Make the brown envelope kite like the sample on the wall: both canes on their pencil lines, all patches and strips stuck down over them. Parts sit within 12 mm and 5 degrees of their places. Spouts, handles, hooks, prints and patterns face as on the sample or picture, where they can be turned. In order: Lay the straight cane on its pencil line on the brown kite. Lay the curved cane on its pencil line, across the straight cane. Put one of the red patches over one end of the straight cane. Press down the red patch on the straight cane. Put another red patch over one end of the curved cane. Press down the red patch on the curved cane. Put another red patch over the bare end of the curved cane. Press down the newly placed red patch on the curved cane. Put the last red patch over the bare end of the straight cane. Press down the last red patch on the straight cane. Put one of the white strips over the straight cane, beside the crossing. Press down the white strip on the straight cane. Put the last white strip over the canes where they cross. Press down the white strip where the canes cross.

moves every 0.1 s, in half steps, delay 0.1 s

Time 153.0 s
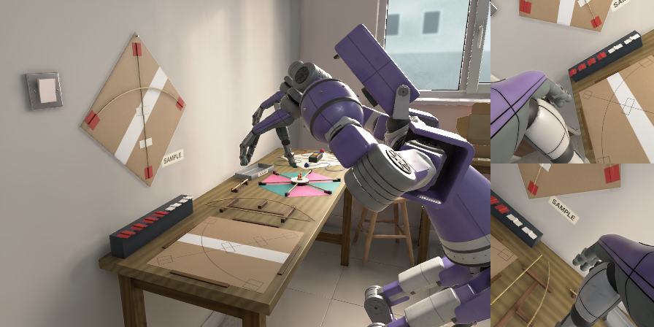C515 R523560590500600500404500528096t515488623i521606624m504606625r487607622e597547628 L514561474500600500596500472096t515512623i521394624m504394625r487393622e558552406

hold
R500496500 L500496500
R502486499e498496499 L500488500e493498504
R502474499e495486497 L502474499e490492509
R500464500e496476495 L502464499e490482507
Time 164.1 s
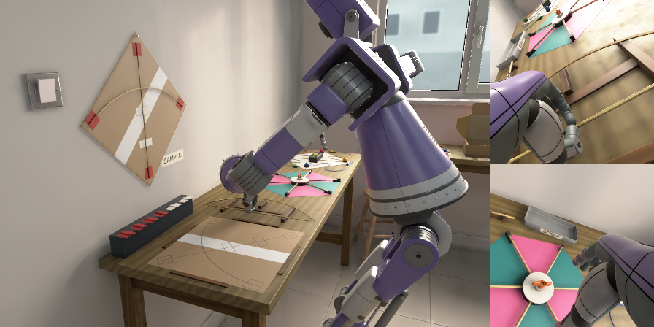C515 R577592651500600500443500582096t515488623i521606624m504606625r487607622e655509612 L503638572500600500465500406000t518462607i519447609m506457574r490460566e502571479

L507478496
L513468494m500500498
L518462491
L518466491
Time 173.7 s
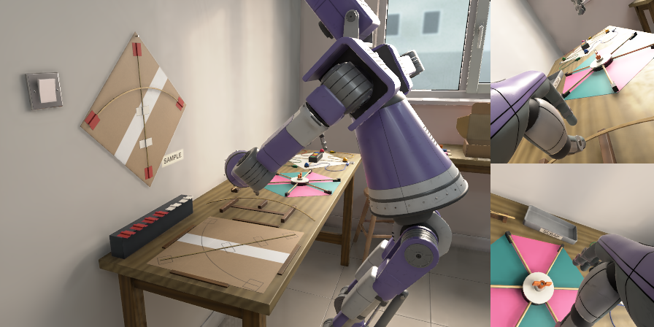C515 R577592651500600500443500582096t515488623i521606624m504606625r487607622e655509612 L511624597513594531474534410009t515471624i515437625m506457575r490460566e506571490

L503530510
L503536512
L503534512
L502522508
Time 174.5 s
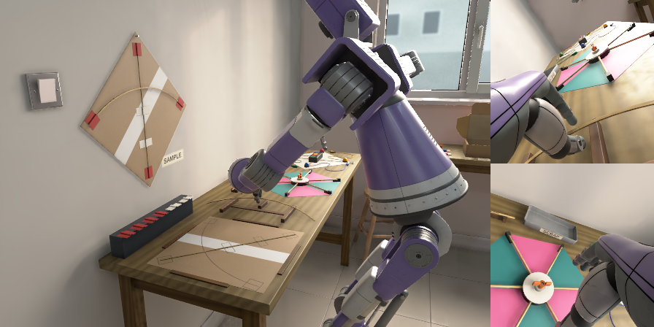C515 R577592651500600500443500582096t515488623i521606624m504606625r487607622e655509612 L511633600514594531474534410009t515471624i515437625m506457575r490460566e512574496

Lt500496500i500502500
L500500500t500494500i500504500
Li500504500
Lt500495500i501505500
Lt500496500i501505500
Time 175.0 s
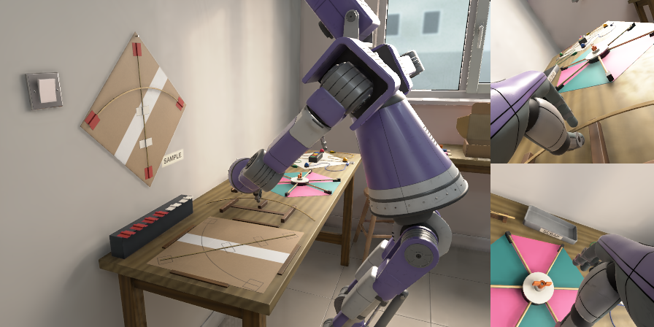C515 R577592651500600500443500582096t515488623i521606624m504606625r487607622e655509612 L511633600513594531474534410001t515465624i516441625m506457575r490460566e512574496

Lt500496500i501505500
Lt500496500i500505500
Lt500495500i500505500
Lt500498499i500503499r500500499
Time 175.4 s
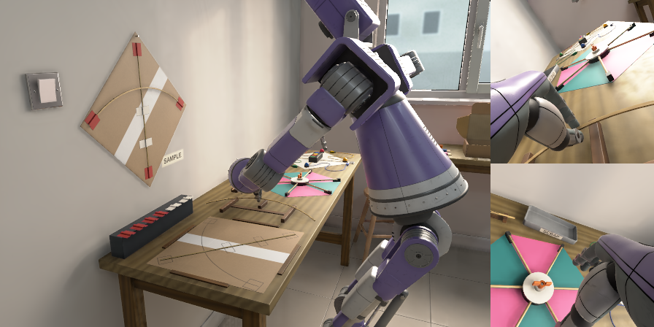C515 R577592651500600500443500582096t515488623i521606624m504606625r487607622e655509612 L511633600513594531474534410000t515462625i516445626m506457575r490460566e512574496

Lt500494497i501507497m500500497r500500497
Lt501493497i502507496
L500498500t501487497i501507498m501500497r500500497
L500494500m501500497r500500497
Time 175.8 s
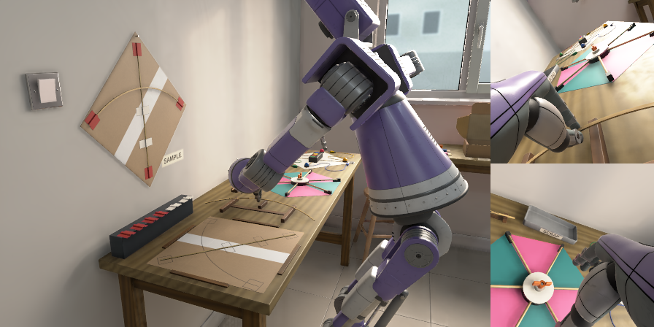C515 R577592651500600500443500582096t515488623i521606624m504606625r487607622e655509612 L511633600513594531474534410000t515462624i517448626m506457572r490460564e512574496

L502486499t501490497i501508497m500500497r500500497
L504478499500502500500t501492497i502511496m500500497r500500497
L507468496
L509462495m500500497r500499498
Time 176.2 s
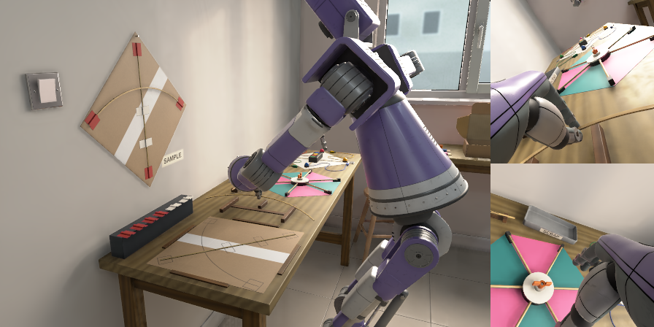C515 R577592651500600500443500582096t515488623i521606624m504606625r487607622e655509612 L512630600514594531473534410000t514460625i516446626m506457569r490460560e510573495

L509466495e479486485
L508474498e482488488
L506486498t502491497i501509497m500499498r499499498
hold
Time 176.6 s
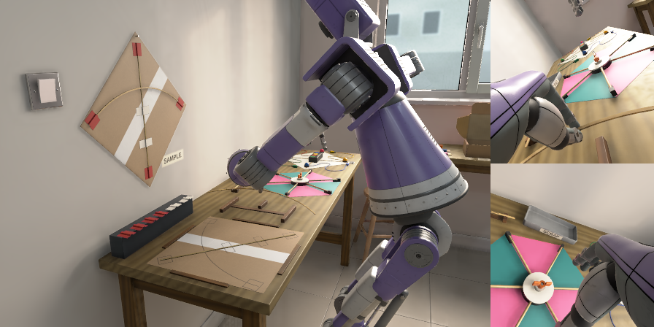C515 R577592651500600500443500582096t515488623i521606624m504606625r487607622e655509612 L514623599514594531473534410000t514461625i517447626m506456566r490459559e506571492

hold
hold
L496502493500496500500
L492500486500490500500
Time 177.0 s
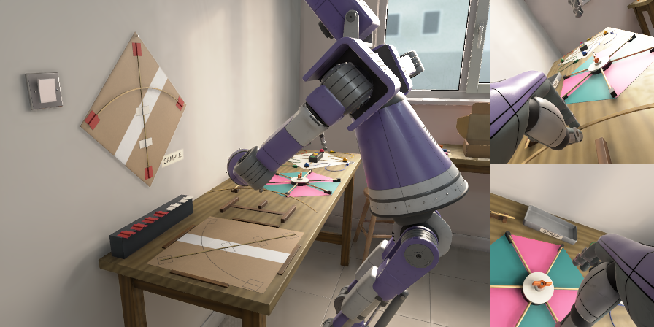C515 R577592651500600500443500582096t515488623i521606624m504606625r487607622e655509612 L514623599514594531473534410000t515460624i516446626m506455565r489458557e506571491

L488500472499482498500
L485498463499474498500
L482498451498468499500
L479496446499464498500
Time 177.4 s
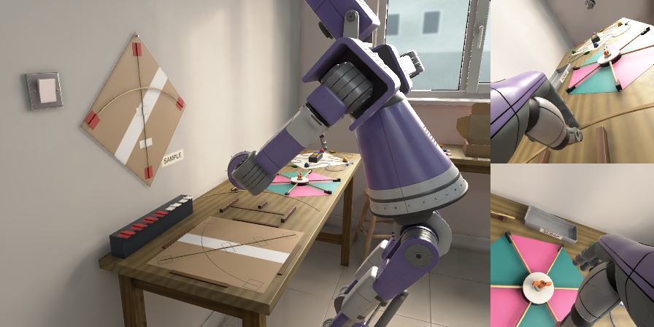C515 R576592651500600500443500582096t515488623i521606624m504606625r487607622e655509612 L511623593509594532487533407000t515460624i516446626m506455565r489458557e504572484

L476496442499460496500
L475498441499458496500
L475498441498460499500
L475498441498460499500
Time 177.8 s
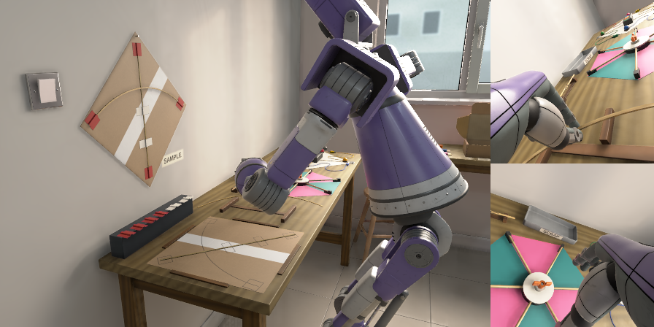C515 R577592651500600500443500582096t515488623i521606624m504606625r487607622e655509612 L506622581503594533515533407000t515460624i516446626m506455565r489458557e511580470

L473498441498460499500
L474500443498460499500
L476500442498458499500
L476500442498458499500
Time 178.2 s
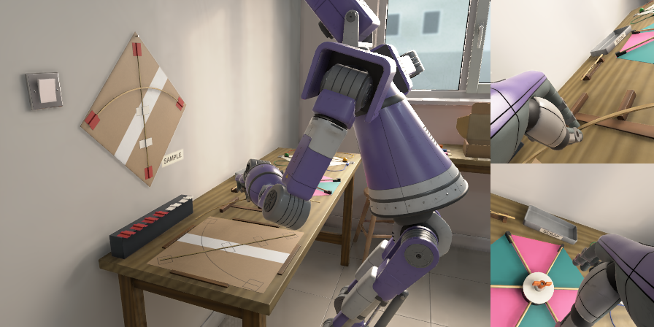C515 R577592651500600500443500582096t515488623i521606624m504606625r487607622e655509612 L499622568494595531542531414000t515460624i516446626m506455565r489458557e523587460

L476502444498460499500
L476504444498462499500
L476504442498460499500
L476502442498460499500
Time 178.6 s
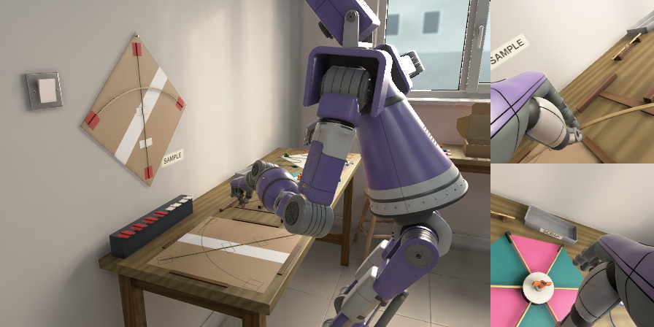C515 R577592651500600500443500582096t515488623i521606624m504606625r487607622e655509612 L494622556487595527565529429000t515460624i516446626m506455565r489458557e535591454

L476502444498460499500
L476502444498460499500e545506498
L476504444498460499500e539504499
L476504444498460499500
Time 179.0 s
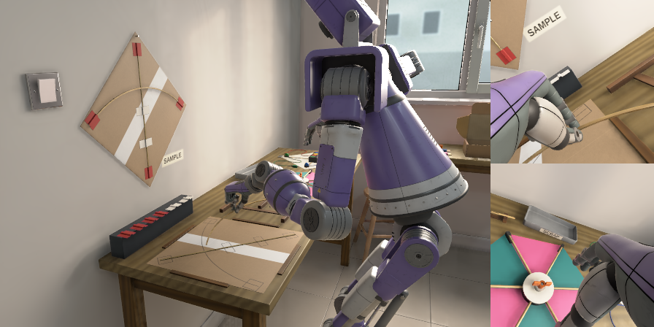C515 R577592651500600500443500582096t515488623i521606624m504606625r487607622e655509612 L488622544481596522583527451000t515460624i516446626m506455565r489458557e546593452

L476504444498460499500
L474502445498460499500
L474502443498460499500
L474502443497460497500e510502506
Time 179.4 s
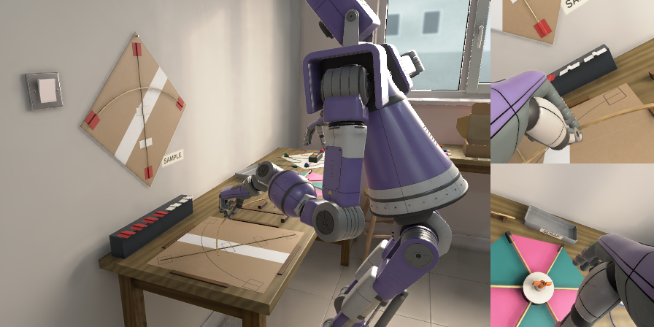C515 R577592651500600500443500582096t515488623i521606624m504606625r487607622e655508612 L484623534478596516593526473000t515460624i516446626m506455565r489458557e554594453

L474502445499460496500e491500498
L474502443498460499500e495502504
L474502443498460499500e496502507
L474502445498460499500e484500502
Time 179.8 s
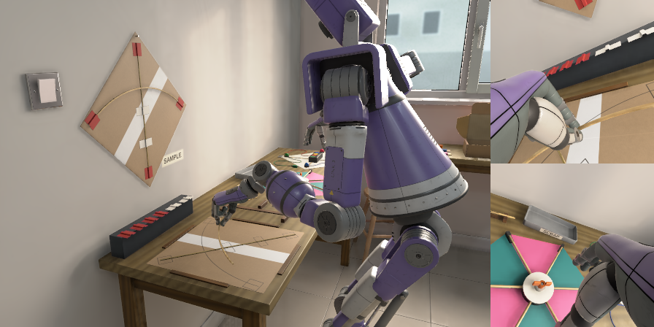C515 R576592651500600500443500582096t515488623i521606624m504606625r487607622e655509612 L478624521476597508597524500000t515460624i516446626m506455565r489458557e554594454

L472500445498460499500e483500505
L474504443497460497500e489502513
L474504445497462497500e484500511
L478508450498466499500e475498501
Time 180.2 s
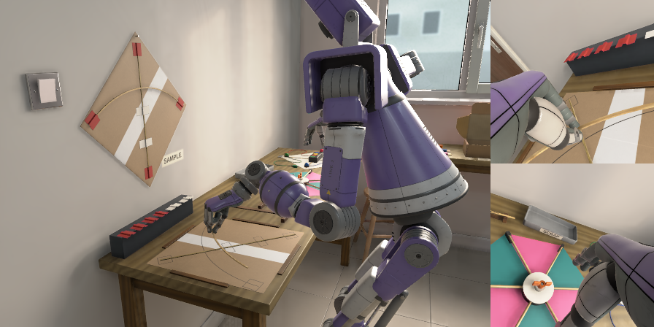C515 R576592651500600500443500582096t515488623i521606624m504606625r487607622e655509612 L472624508477597499593522531000t515460624i516446626m506455565r489458557e552594456

L480518458498472499500e481498499
L486530471499480498500e491500507
L491536484500488500500e500500506
L496538493500494500500
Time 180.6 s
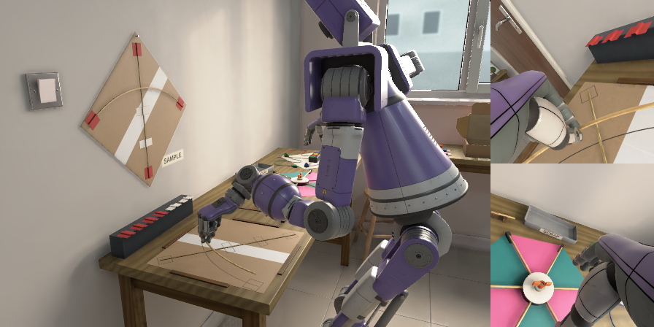C515 R576592651500600500443500582096t515488623i521606624m504606625r487607622e655509612 L468629500479598494586521547000t515460624i516446626m506455565r489458557e549594456

L499532498
L500520500
L502510499
hold
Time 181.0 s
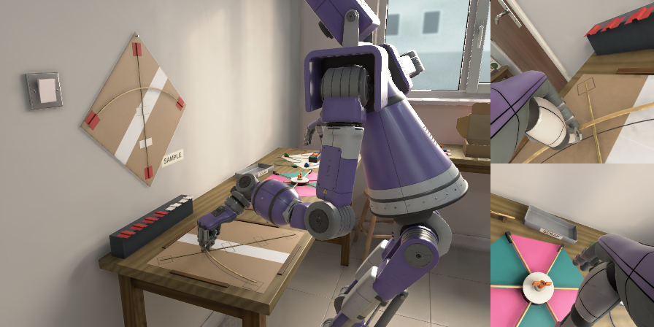C515 R577592651500600500443500582096t515488623i521606624m504606625r487607622e655509612 L468634499479598494585521548000t515460624i516446626m506455565r489458557e549594457

hold
hold
L502506499
L504510501498502501500
L504512501
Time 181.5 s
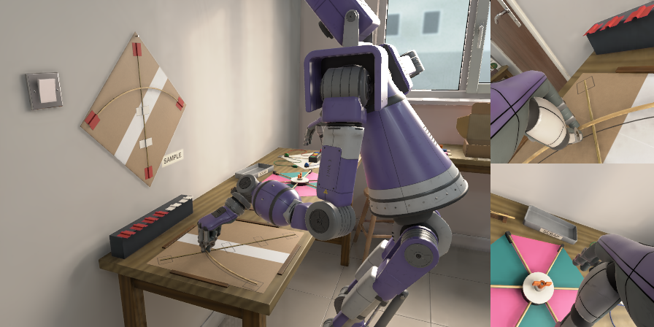C515 R577592651500600500443500582096t515488623i521606624m504606625r487607622e655509612 L468635499479598494585521548000t515460624i516446626m506455565r489458557e550594457

L502510499
hold
Lt501494499i501508498
Lt500498499i500503499
Lt500501500i500500499
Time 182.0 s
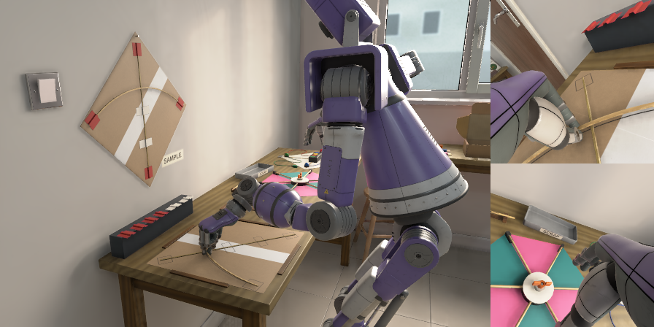C515 R577592651500600500443500582096t515488623i521606624m504606625r487607622e655509612 L468637499479597493585522547000t515460625i516446626m506455565r489458557e550594457

Lt500502500i500499500
Lt500503500i500498500
Lt500504500i500498500
Lt500507500i499494499m500500502r500500501
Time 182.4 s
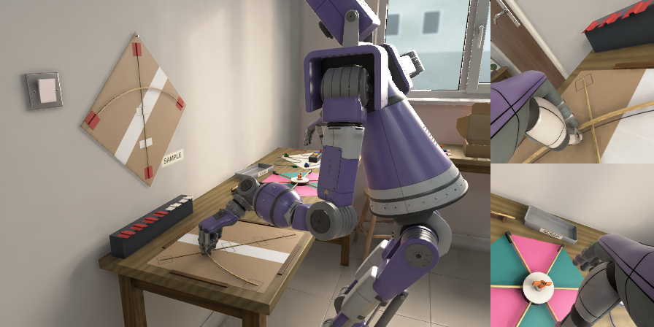C515 R577592651500600500443500582096t515488623i521606624m504606625r487607622e655509612 L468637499479597493585522547000t515461624i516444626m506455565r489458557e550594457

Lt500513500i499491499m500499503r500501505
Lt500514500i499493499m500499504r501502506
Lt500513501m500501506r501502506
Lt500511501i500499500r500501504
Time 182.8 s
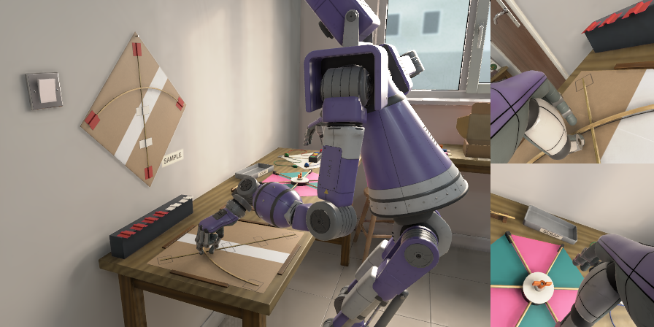C515 R577592651500600500443500582096t515488623i521606624m504606625r487607622e655509612 L468636499479597493585522547009t515469623i515436625m506455568r490459562e550594457

L502498501m500500502r500500503
L502490501m500500502
L500472500t500505501
L498456499t500497501
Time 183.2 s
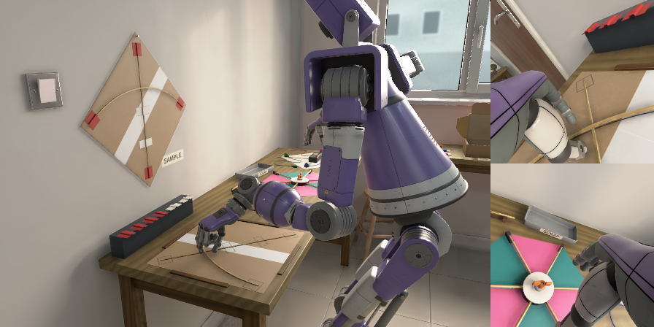C515 R577592651500600500443500582096t515488623i521606624m504606625r487607622e655509612 L469635499479597493585522547017t515478624i515435625m507456572r490460566e550594457

L498452501t500493500m500500502
L500458500t500493500e491498498
L500474500e491498496
Lt500498500
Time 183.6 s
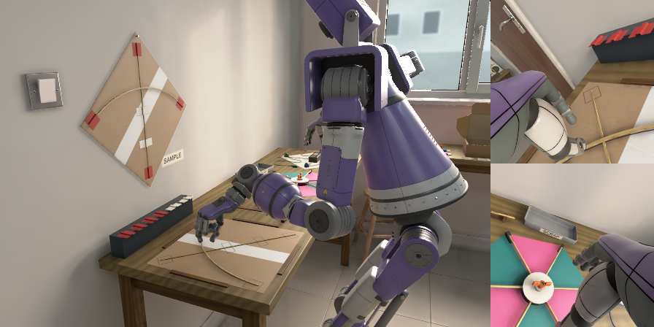C515 R577592651500600500443500582096t515488623i521606624m504606625r487607622e655509612 L468626499478597493585522547011t515472624i515435625m507456574r490460566e549594456

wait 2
Lt500501500i500498501
Lt500509501i499488502
Lt500524502i499474502
Lt500534500i500468499
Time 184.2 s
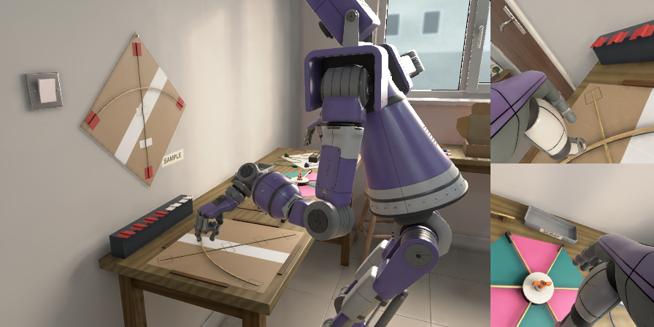C515 R577592651500600500443500582096t515488623i521606624m504606625r487607622e655509612 L468625499479597493585522547018t515476625i515428627m507456575r490460566e548594456

Lt500532497i501471496
Li501483496
hold
hold
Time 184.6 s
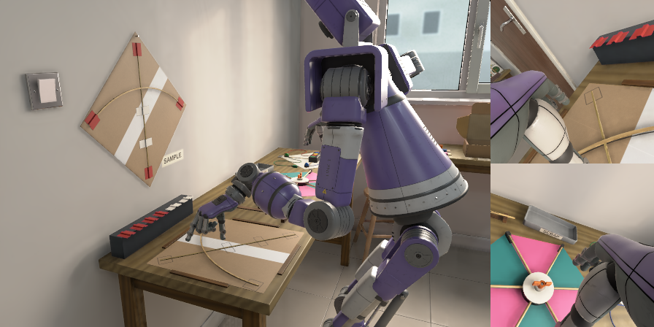C515 R577592651500600500443500582096t515488623i521606624m504606625r487607622e655509612 L468625499479597493585522547067t515509624i515397624m507456575r490460566e548594456

hold
L488496501499506498500t500490502i500511502
L471492502499512496500t500485501i500516500
L446486501498524494500t500484498i500516497
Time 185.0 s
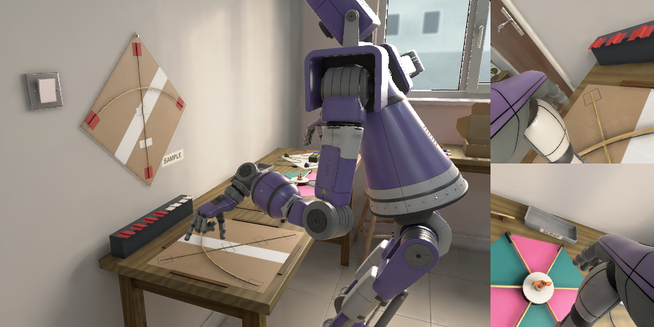C515 R577592651500600500443500582096t515488623i521606624m504606625r487607622e655509612 L467625499479598494587521545064t515507624i515400625m507456575r490460566e548594456

L425482500500534492500t500489494i500512490
L405476502499542490500t500490487i500512484
L391472504499548488500t501490485i500506490
L383472504499552488500t500495491i500503493e395452475
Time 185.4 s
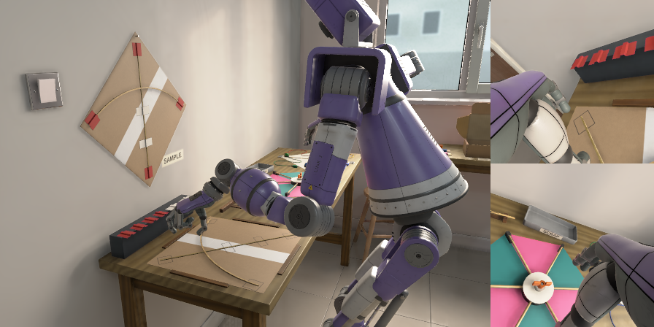C515 R577592651500600500443500582096t515488623i521606624m504606625r487607622e655509612 L450621500485599497596516521036t515490616i515420612m507456575r490460566e536591453

L383478504499552488500i500499500
L382486502499552488500t499496500i500504499m500500499r500500499
L385496503501552487500t500498498i500501498r500500501
L397506504501546489500t500497500i501503499r500500499
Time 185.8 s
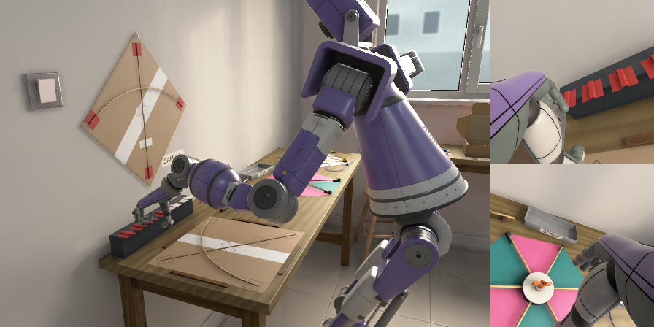C515 R577592651500600500443500582096t515488623i521606624m504606625r487607622e655509612 L426618501494600499598506484030t515485609i516422610m507456574r490460565e514580450

L411508502500538492500t501493499i501507497m500500497r500500498
L434508502498528494500t500501498i500499499m500500501r500500501
L457506502499520496500r500500501
L480506502t500504499
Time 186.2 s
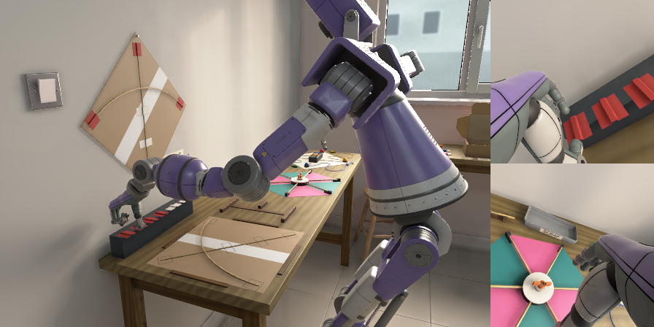C515 R576592651500600500443500582096t515488623i521606624m504606625r487607622e655509612 L410619502500600500592500460025t516481607i516425607m507456573r490460565e499568457

hold
hold
hold
hold
L500510500
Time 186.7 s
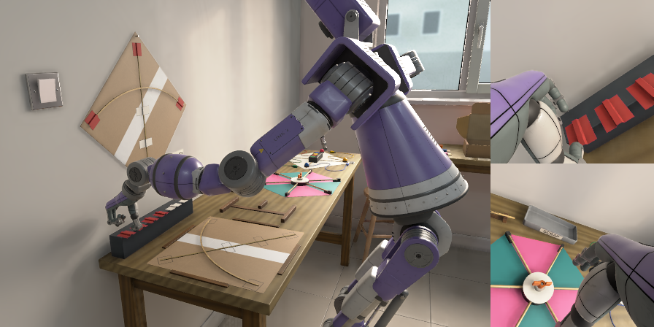C515 R577592651500600500443500582096t515488623i521606624m504606625r487607622e655509612 L408619502500600500591500458030t516484607i516422607m507456575r490460566e497566460

L500518500
L500524500
L500522500
L500518500
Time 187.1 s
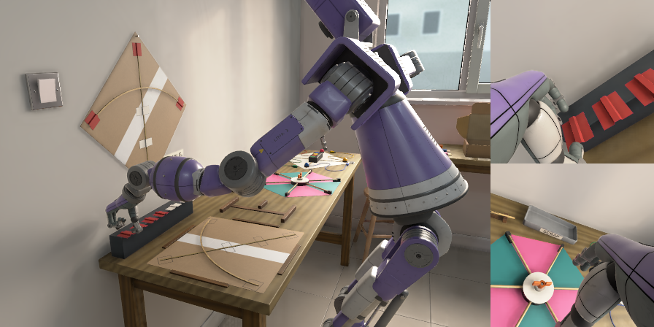C515 R577592651500600500443500582096t515488623i521606624m504606625r487607622e655509612 L408622502500600500591500458030t516484607i516422607m507456575r490460566e497566461

L500512500
hold
hold
Lt500498500i500502501
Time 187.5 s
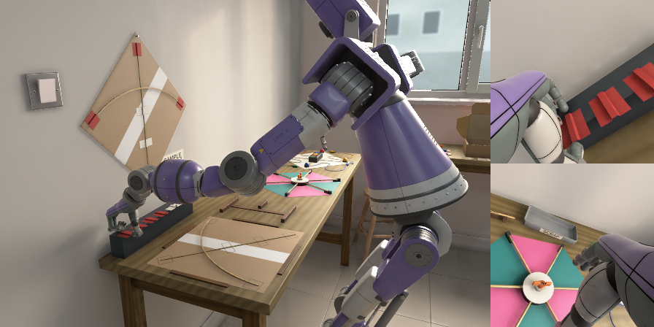C515 R577592651500600500443500582096t515488623i521606624m504606625r487607622e655509612 L408625502500600500591500458030t516484607i516423607m507456575r490460566e497566462

Lt501496499i501504501
hold
Lt501495500i501505501
Li500505500
Lt500501500
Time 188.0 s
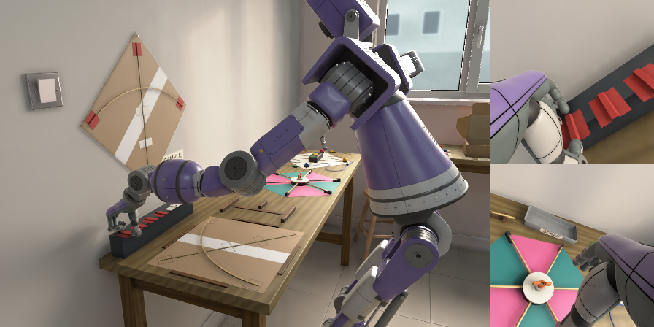C515 R577592651500600500443500582096t515488623i521606624m504606625r487607622e655509612 L408625502500600500591500458024t517480606i517426607m507456575r490460566e497566462

hold
Lt500499499m500500499r500500499
Lm500500497r500500497
L502500499t500497500i500502500
L502496499i500503500m500500497r500500497
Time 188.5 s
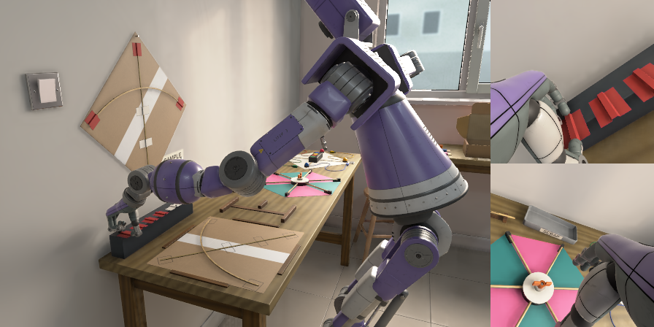C515 R577592651500600500443500582096t515488623i521606624m504606625r487607622e655509612 L408625502500600500591500458022t516480606i517429607m507456574r490460565e497566462

L502490499t500498500m500500497r500500497
L503484497i500504499m500500497r500499498
L507482496t500497499m500500497r500499498
L507482496
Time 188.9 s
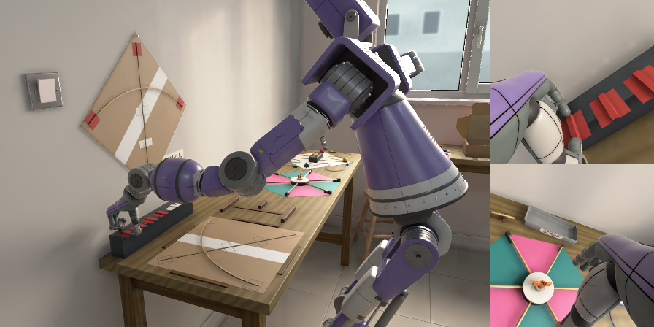C515 R576592651500600500443500582096t515488623i521606624m504606625r487607622e655509612 L409623502500600500591500458021t516479607i517430608m507456570r490460561e497566461

L506490498
L502496499m500500499
hold
hold
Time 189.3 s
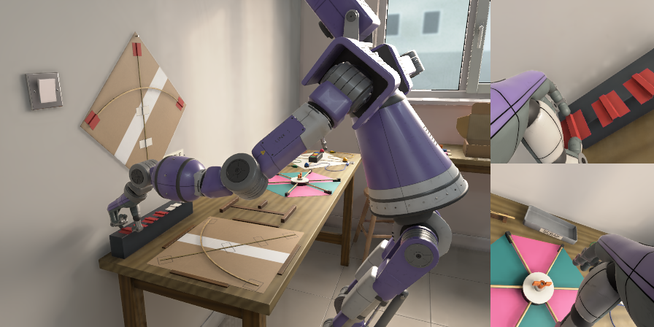C515 R577592651500600500443500582096t515488623i521606624m504606625r487607622e655509612 L410620501500600500591500458020t516478607i517429608m507456568r490459560e498567458

L508500498502494499500
L519500493502488499500
L534500488500476500500
L548498485500466500500
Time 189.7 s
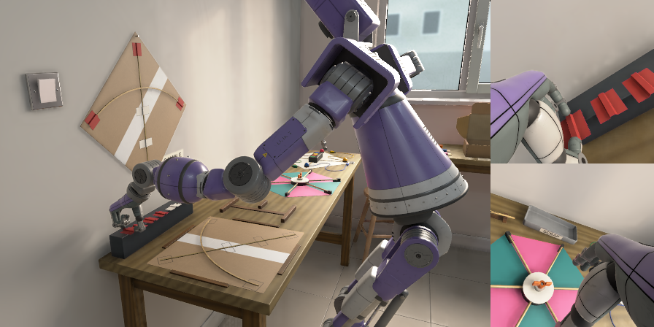C515 R576592651500600500443500582096t515488623i521606624m504606625r487607622e655509612 L412620500500600500593500463020t516478607i517429608m507456567r490459560e500568457

L560504483499458498500
L567514479499450498500
L564526482499448498500
L560538485499448498500
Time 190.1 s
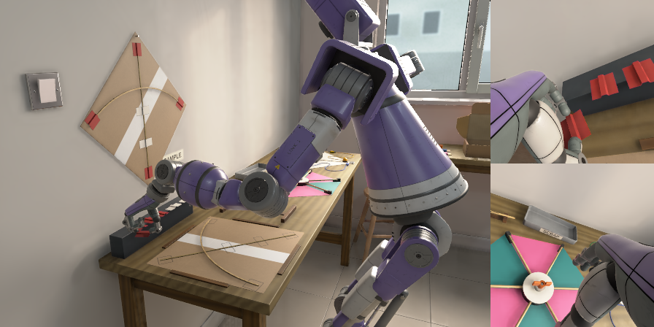C515 R577592651500600500443500582096t515488623i521606624m504606625r487607622e655509612 L425622496500600500600500494020t516478607i517429608m507456567r490459560e509576451

L551550490499452498500
L543556492500460500500
L531552493500470500500
L524544495499480498500e515512510
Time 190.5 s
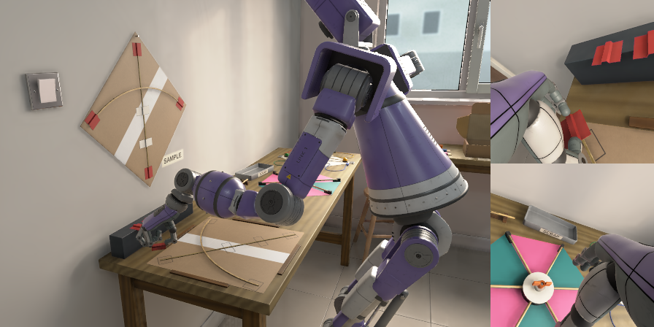C515 R577592651500600500443500582096t515488623i521606624m504606625r487607622e655509612 L435632494501600501597499526020t516478607i517429608m507456567r490459560e519583454

L514532498499490498500
L506520498
L502510499
hold
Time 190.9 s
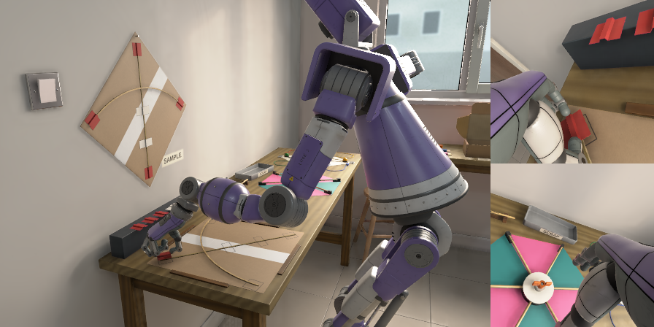C515 R576592651500600500443500582096t515488623i521606624m504606625r487607622e655509612 L437638493501600501595499532020t516478607i517429608m507456567r490459560e521585455

hold
L501506502498500501500
L499510502
L499514502499502502500
L498512501
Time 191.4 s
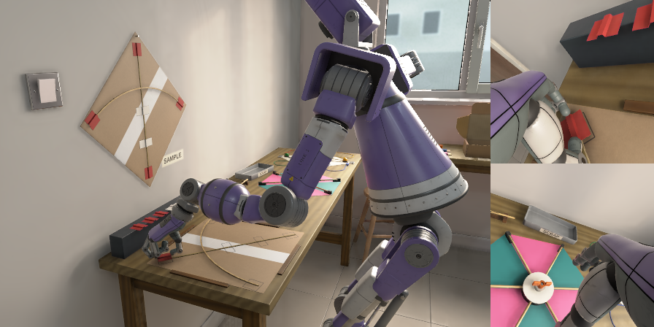C515 R577592651500600500443500582096t515488623i521606624m504606625r487607622e655509612 L437639493501600500595499532020t516478607i517429608m507456567r490459560e521585456

L500512500
L500506500
hold
Lt500499499i500503499
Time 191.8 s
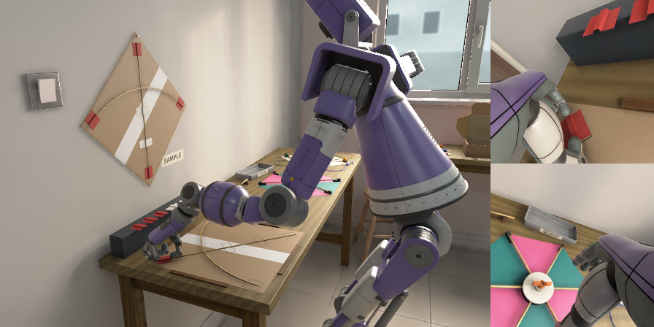C515 R577592651500600500443500582096t515488623i521606624m504606625r487607622e655509612 L437641494500600500595500531020t516478607i517429608m507456567r490459560e521586456

Lt500499500i500501500
Lt500501500i500499500
Lt500502500
Lt500503500i500498500
Lt499503500i499497500
Lt499505501i499494500m500500501r500500501
Lt498506501m500500504r500501503
Lt499505501m500501505r500501504
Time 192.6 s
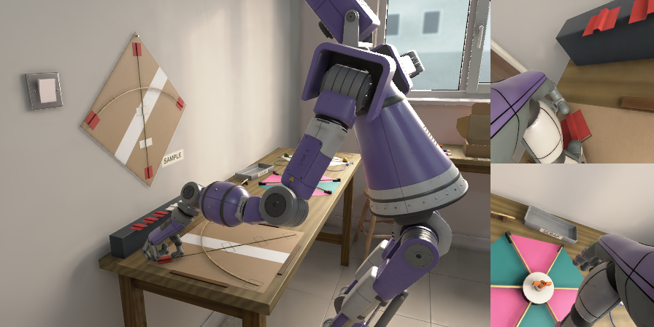C515 R577592651500600500443500582096t515488623i521606624m504606625r487607622e655509612 L437641494500600500595500531027t515482607i516424608m507456568r490459560e522586456

Lm500500505r500501504
Lt501502500r500500503
L500500500m500500502
L500498500t502501500
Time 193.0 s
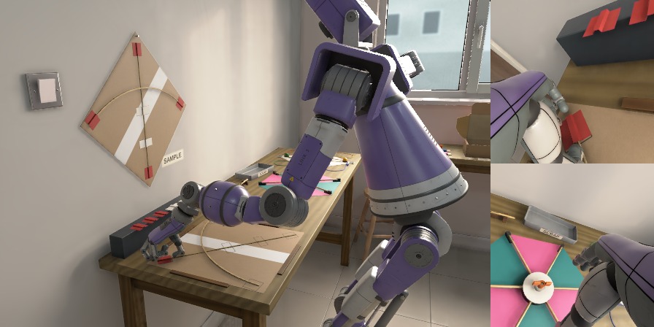C515 R577592651500600500443500582096t515488623i521606624m504606625r487607622e655509612 L437641494500600500595500531031t515486607i516422608m507456573r490460565e521586456

Lr500500501
Lt501499500
Lt500498500
Lt500498499
hold
L500494500
L504486501
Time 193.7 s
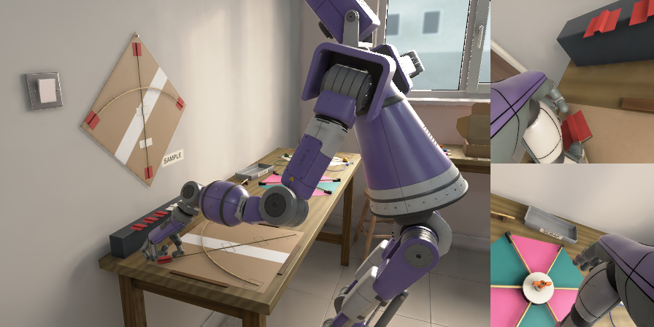C515 R577592651500600500443500582096t515488623i521606624m504606625r487607622e655509612 L437641494500600500595500531029t516484607i516422608m507457574r490460566e521586456

L514484504503498495500
L526488509503498489500
L532498512504498486500
L532510512505500488500
